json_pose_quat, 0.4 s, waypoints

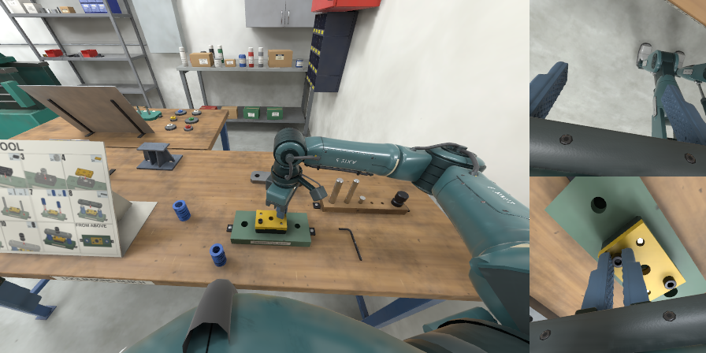R 397 -132 76, 0 0 -100, -76 66 0, 11. L 272 389 134, 0 0 -100, 0 -100 0, 97. Base. Head -13 41. Camera 111 -18 474, 73 -16 -66, -22 -98 0
{"right": {"position": [0.397, -0.132, 0.076], "rotation": [0.000, 0.415, -0.910, -0.002], "gripper": 0.011}, "left": {"position": [0.272, 0.389, 0.134], "rotation": [0.002, -1.000, 0.000, 0.000], "gripper": 0.097}, "base": [0.000, 0.000, 0.000], "head": [-0.219, 0.721]}

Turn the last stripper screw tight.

{"right": {"position": [0.399, -0.131, 0.075], "rotation": [0.000, -0.027, -1.000, -0.003], "gripper": 0.000}, "left": {"rotation": [0.000, -1.000, -0.002, 0.002]}, "head": [-0.205, 0.722]}
